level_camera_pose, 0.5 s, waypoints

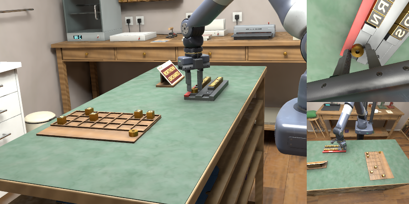R 135 341 1419, 0 100 -1, 93 1 35, 33. Base. Camera 1243, -2 26 96, 100 6 0
R534585605500600499593501535033 B500500500

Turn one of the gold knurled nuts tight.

R534585605500600499592500540000
